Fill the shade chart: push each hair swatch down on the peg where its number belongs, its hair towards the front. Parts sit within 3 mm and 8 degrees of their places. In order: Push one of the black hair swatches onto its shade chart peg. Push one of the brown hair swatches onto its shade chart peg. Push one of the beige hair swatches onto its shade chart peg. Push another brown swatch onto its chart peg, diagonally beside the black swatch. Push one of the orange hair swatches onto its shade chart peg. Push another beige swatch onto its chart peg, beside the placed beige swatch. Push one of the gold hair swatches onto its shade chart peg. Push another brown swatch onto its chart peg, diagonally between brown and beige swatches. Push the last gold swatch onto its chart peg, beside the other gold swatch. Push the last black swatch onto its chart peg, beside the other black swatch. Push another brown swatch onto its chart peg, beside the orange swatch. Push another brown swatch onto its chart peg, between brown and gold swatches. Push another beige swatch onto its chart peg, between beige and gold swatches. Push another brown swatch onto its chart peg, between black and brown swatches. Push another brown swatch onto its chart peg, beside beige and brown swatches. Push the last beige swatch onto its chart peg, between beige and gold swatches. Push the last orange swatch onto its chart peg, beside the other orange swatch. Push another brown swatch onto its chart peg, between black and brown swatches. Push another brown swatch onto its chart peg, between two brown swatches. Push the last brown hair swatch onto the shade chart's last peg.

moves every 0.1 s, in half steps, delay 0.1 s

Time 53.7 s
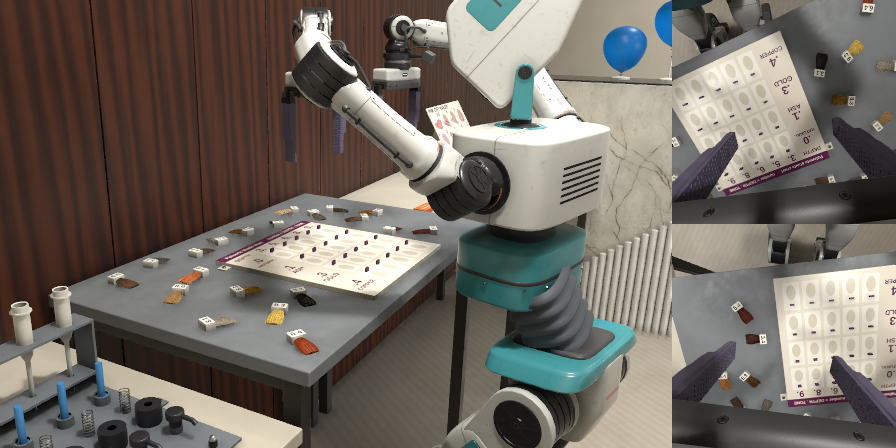C517 R535565650500600500431500428128e608510663 L488563591500600500431500428128e494516519

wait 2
L497500499501502502500
L496500499501504504500
L491500499502508506500
L489500498503512508500e506496487
L486500496505514509500e509494482
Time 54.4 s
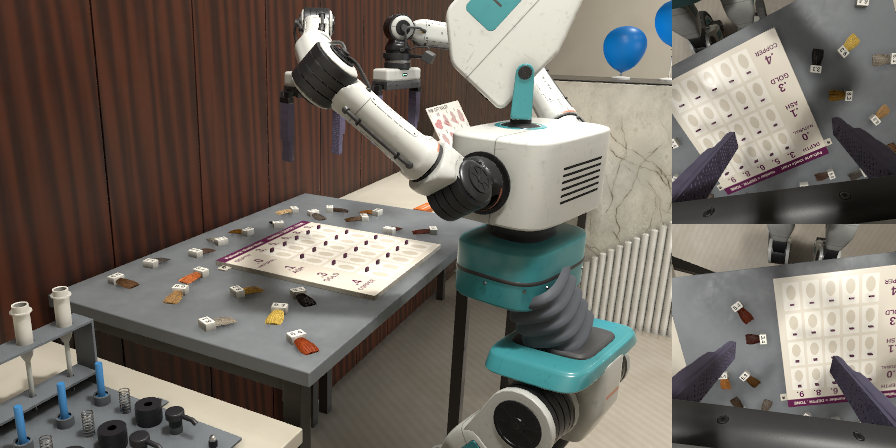C517 R535565650500600500431500428128e608510663 L486563591497600501428499431128e494516518

L481500494504516511500e508496480
L478500493505520513500e509496478
L476500493505524515500e510496475
L475498494504528518500e512498473
L472498493504530522500e511498471
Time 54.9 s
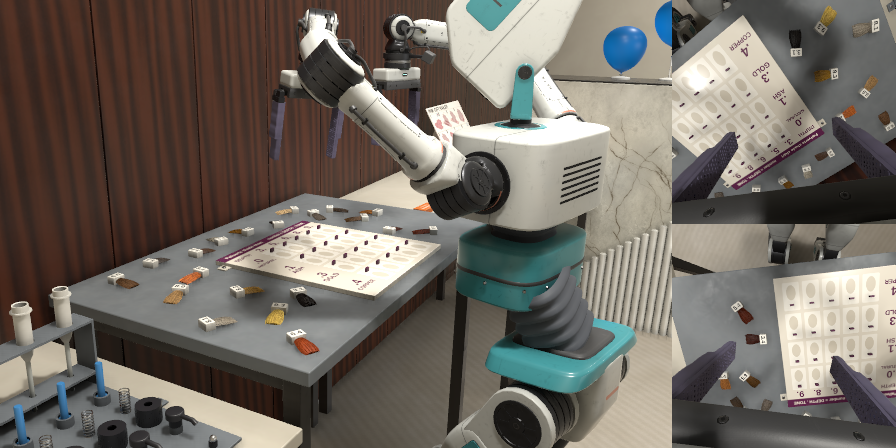C517 R535565650500600500431500428128e608510663 L481563589485599508416492446128e497515512

L470496492502534523500e511500466
L470496492502538525500e515500465
L470496492501540527500e516502461
L470494492498544530500e516504461
L472492493496548531500e515508459
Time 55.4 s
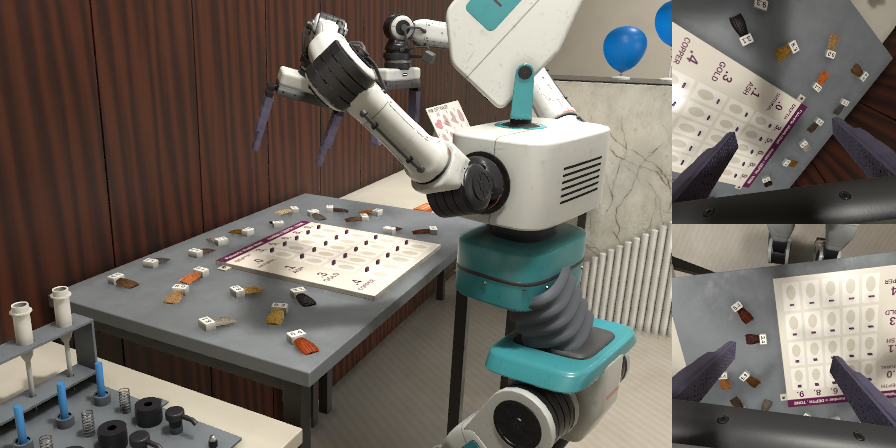C517 R535565650500600500431500428128e608510663 L472562587466592518407471478128e500515502

L475492494495550534500e517510458
L478492497492552537500e518512455
L481490500491556541500e519516457
L482486504488558544500e516522454
L486482509487560549500e512528456
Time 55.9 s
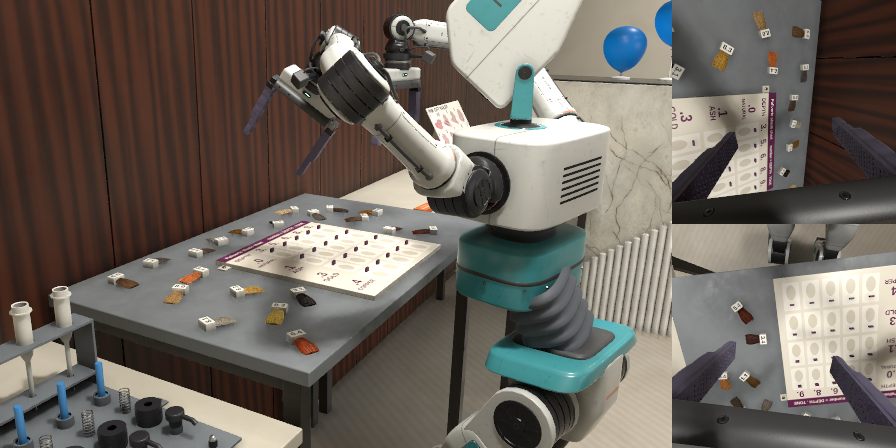C517 R535565650500600500431500428128e608510663 L466560586449579534425439526128e505518490

L490476519489562555500e512532456
L492464530490562563500e508538457
L495446540494564572500e503548459
L500426549501562580500e497560461
L510408552506556585500e491562469
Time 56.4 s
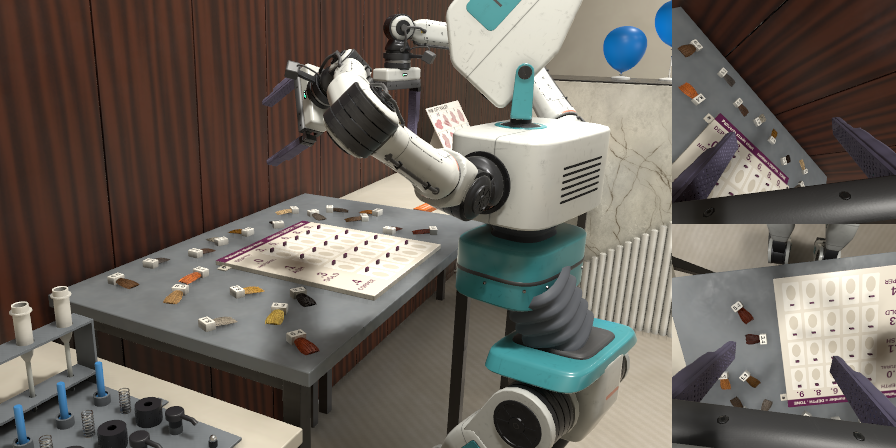C517 R535565650500600500431500428128e608510663 L464549594438547563499419558128e508528478

L520400550510550583500e486562479
L532398542513544580500e483562487
L544402533517538579500e480562490
L558410526518536581500e476564498
L572424519516534581500e474566505
